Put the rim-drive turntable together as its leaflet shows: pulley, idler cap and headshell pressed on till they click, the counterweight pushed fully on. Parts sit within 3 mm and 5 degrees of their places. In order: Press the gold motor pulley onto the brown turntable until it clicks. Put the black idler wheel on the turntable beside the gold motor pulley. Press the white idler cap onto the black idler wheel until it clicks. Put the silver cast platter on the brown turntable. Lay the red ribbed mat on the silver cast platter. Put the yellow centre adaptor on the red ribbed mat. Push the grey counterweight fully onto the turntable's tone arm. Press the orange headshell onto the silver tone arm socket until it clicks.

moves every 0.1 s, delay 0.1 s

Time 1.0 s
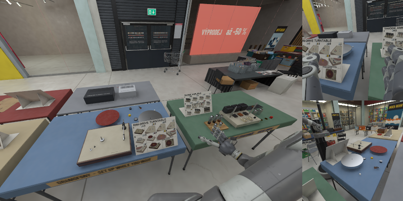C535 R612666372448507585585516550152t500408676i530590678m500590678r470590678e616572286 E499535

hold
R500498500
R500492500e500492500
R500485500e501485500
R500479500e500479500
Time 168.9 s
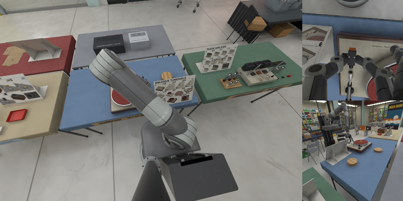C563 R491723365503599512403505477011t500479675i530594676m500513678r470594676e465569315 E490563

Ri500499501
Ri500501500r500501500
hold
hold
R499499502498500501500
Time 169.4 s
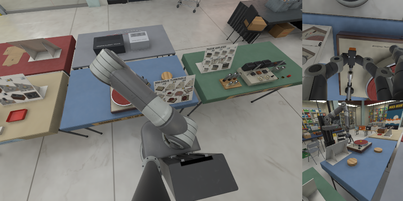C563 R491723365503599512403505477012t500479676i530594677m500514678r470594677e465569315 E490563

R500498504496500501500
R501499504
R500500504
R499500504
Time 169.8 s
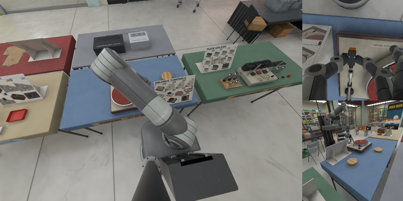C563 R490723366502600508403504477012t500479676i530594677m500514678r470594677e465569317 E490563

R499500504
R500500504
R500500504
hold
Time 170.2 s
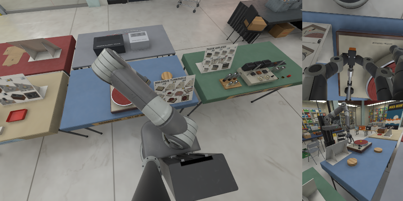C563 R490723368502600508403504477012t500479676i530594677m500514678r470594677e465570317 E490563

hold
hold
R499500503
R498500507
R499500507
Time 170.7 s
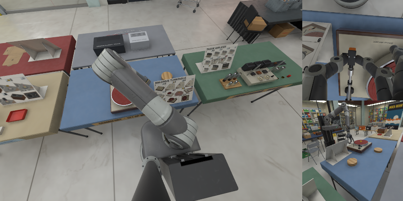C563 R490723370502600508403504477012t500479676i530594677m500514678r470594677e465570318 E490563

R499499505
R499499505500500500500t500512495i500501499m500482492r500500499
Rt500514494m500478490
R500499502t500516493m500475488
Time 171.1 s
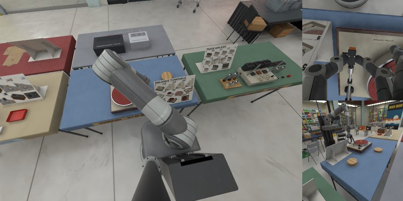C563 R489723371502600507403504477012t500479675i530594677m500514678r470594677e465571318 E490563

R500499501t500518492m500472486r500501500
R500499501t500520491m500469483
Rt500521491m500467482
hold
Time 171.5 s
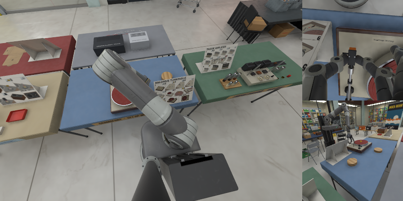C563 R490723371502600508403504477012t500479675i530594676m500514678r470595676e465571318 E490563

hold
Rt500511496m500483493
Rt500499500m500499500
Rt500498500m500501500
Rt500497500m500502500
Rt500497500m500503500
R500500500t500493500i500509496m500511499r500509496
Ri500519490r500517491
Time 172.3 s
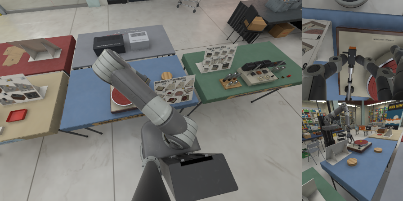C563 R490723371502600508403504477021t500474675i530596675m500519678r470597676e465571318 E490563

Rt500497500i500520489m500507500r500519489
Ri500517488r500515490
Rt500501500i500512491r500512491
R500495500i500505496r500510492
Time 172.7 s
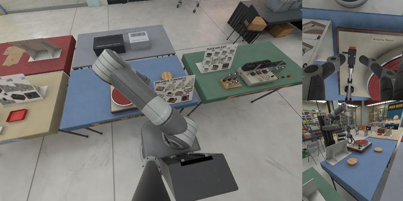C563 R490723371502600508403504477032t500471676i530617663m500526678r470617663e465571318 E490563

R500487499i500505496r500507494
R500476498i500505496
R500465498
R500456499i500503497r500502498
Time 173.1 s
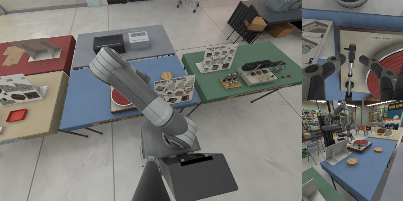C563 R489713370502600508403503477031t500472675i530622659m500526678r470623659e467563312 E490563

R500452498i500503497
R500454498
R500461498i500504496r500503497
R500475499
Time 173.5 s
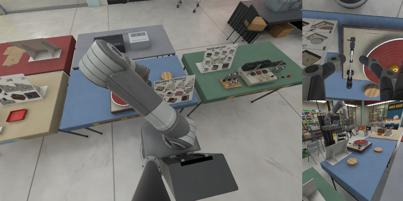C563 R489693370501600509403503477031t500472675i530622659m500526678r470622659e471551300 E490563

R500490500
hold
hold
hold
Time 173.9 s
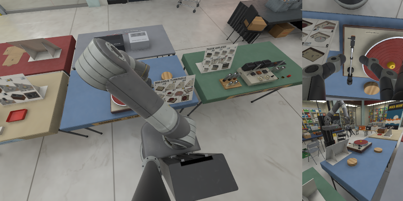C563 R489691369502600508403504477031t500472675i530622659m500526678r470622659e471550298 E490563

R500499500
hold
hold
hold
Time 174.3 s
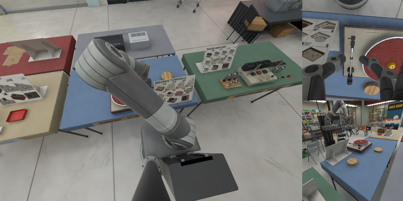C563 R489690370502600508403504477031t500472675i530622659m500526678r470622659e471550298 E490563

hold
hold
hold
hold
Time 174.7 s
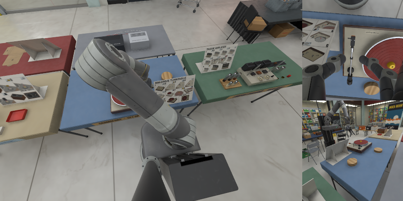C563 R489690370502600508403504477031t500472675i530622659m500526678r470622659e471550298 E490563

hold
hold
hold
hold
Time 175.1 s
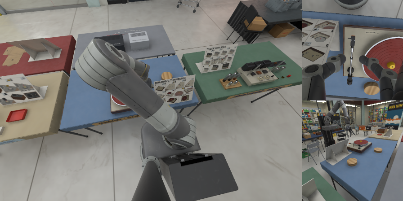C563 R489690370502600508403504477031t500472675i530622659m500526678r470622659e471550298 E490563

done
